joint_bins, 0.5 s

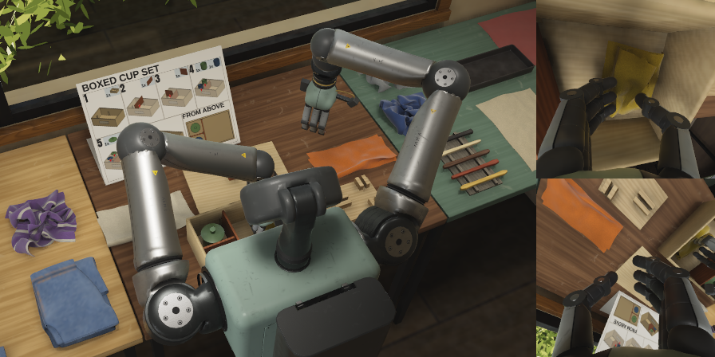R joints 142 43 -133 101 -80 34 3, 518 -321 243, 0 0 -100, -70 72 0, 22, tips 0 -21 145, 23 19 147, 0 19 146, -23 19 147. L joints 112 -4 -111 111 -51 8 -63, 362 -131 58, 1 -19 -98, 1 -98 19, 26, tips 0 23 145, 23 -21 147, 0 -21 146, -23 -21 147. Torso joints 613. Base. Camera -525 382 1554, 55 -30 -78, -42 -91 5

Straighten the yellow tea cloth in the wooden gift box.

128 128 128 128 128 128 128 45 128 128 128 128 128 128 128 128 128 128 128 128 147 126 138 130 115 153 135 54 128 128 128 128 128 128 128 128 128 128 128 128 127 128 128 128
